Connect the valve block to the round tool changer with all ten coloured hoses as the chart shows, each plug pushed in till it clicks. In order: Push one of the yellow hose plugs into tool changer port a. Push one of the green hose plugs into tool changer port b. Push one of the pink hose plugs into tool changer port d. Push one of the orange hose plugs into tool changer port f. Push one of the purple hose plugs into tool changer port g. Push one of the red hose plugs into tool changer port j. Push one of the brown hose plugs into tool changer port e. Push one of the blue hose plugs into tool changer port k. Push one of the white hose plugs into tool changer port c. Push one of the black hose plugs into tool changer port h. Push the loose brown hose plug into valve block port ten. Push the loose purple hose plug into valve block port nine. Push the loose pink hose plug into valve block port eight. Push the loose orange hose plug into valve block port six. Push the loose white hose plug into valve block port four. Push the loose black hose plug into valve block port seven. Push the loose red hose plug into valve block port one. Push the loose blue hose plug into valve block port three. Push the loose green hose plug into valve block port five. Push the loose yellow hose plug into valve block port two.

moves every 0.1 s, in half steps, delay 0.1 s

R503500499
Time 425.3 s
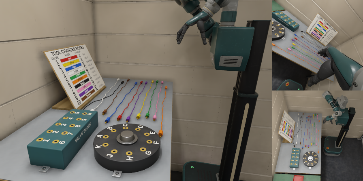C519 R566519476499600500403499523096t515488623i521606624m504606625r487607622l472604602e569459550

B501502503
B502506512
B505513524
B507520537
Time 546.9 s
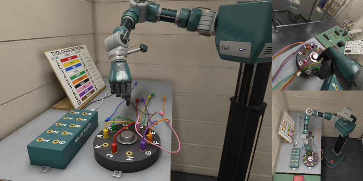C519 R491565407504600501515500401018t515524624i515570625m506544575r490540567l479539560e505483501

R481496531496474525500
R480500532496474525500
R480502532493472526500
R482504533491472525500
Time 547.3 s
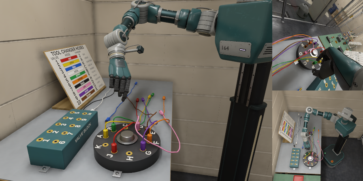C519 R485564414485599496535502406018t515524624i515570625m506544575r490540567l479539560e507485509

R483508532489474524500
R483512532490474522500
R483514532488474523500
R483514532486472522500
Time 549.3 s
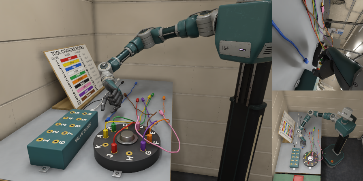C519 R469589437464556426592508462018t515524624i515570625m506544575r490540567l479539560e517519527

hold
R501500498502496501500
R501504498502490501500
R502514496500488500500
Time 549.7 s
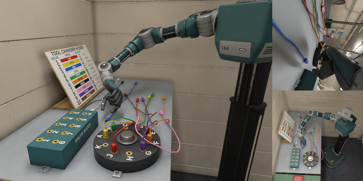C519 R468589437465557426592509462018t515524624i515570625m506544575r490540567l479539560e517519526

R501526494500490500500
R501534494
R502538496502498501500
R504536500
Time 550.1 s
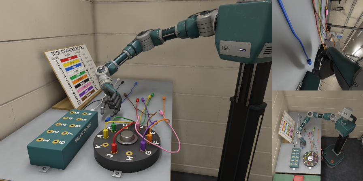C519 R468594436470557423595509469018t515524624i515570625m506544575r490540567l479539560e515522521

R504532500
R504520500
hold
hold
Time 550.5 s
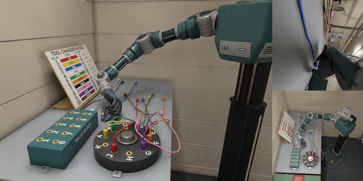C519 R468600436470557423595509469018t515524624i514570625m506544575r490540567l479539560e514526519

Rt500502500i501498500
Rt500504500i501496500
Rt500504500
Rt500504500
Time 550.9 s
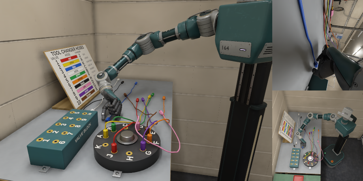C519 R468600436470557423595508470014t515527624i514569625m506544574r490540567l479539560e514526519

Rt500504500i501495500
hold
Rt500503500i501495500
Rt500503500i501494500
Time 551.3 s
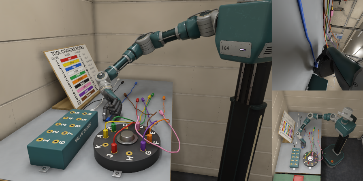C519 R469600436471557423595508470010t515530624i514568626m506544574r490540567l479539560e514526519

Rt500503500i501493500
Rt500503500i501492499
Rt499504500i501491499
Ri501490499
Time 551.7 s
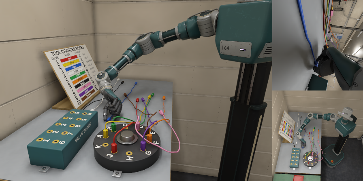C519 R469600435471557423595508470005t515534624i515566626m506544574r490540567l479539560e514526519

Rt500499500i501494499
Rt501509497i502486496m500500498r500500498l500500499
Rt502520492i504476490m500500497r500500497l500500497
Rt504527488i506470486m500500497r500500497
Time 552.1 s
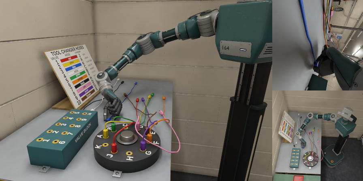C519 R469600435471557423595508470002t515536624i515562626m506544573r490540565l479539559e514526518

Rm500500497r500500497l501500497
Ri505472488m500500497r500500497
R501500503i505473488m500500497r500500497l501501498
R503480499504504500500m500500497r500500497l500500498
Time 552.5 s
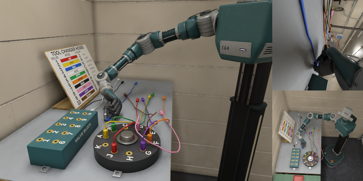C519 R468600435470557423595508470001t516537624i516561626m506544569r490540562l479540555e514525519

R505458496505506498500e498464520
R507442488512514495500t501522491i504475490m500500497r500501497l500500498e496454520
R507440483520522493500t499514495i502483494m500500497l500501498
R507442479524526490500t498510497i502487496m500500497r500501498l500501498
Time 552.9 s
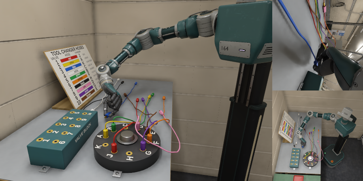C519 R469591434466563430592508463001t518537624i515561626m507544566r490540559l479540553e514519522

R507446474523528487500m500500497r500501498
R506448472522528485500t498512496m500501498l500501499
R506450467520528484500r500501499l500501499
R507452463520528484500
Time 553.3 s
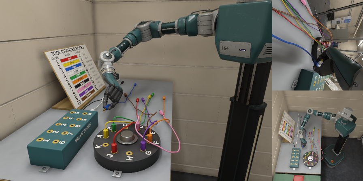C519 R469580429460577449583507445002t517535624i515561626m507545563r490541557l478541551e513509524

R507456463520528484500
R508458461518528483500r499502499
R507460458517530482500
R506462455518530480500
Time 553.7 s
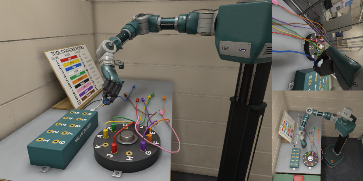C519 R470570421463588472569506428003t516535624i515561626m507545563r490543556l478542551e508497515

R506466455516528479500
R506470455514528478500e485458444
R504472455514528478500e487462440
R503474452513528480500e489474441
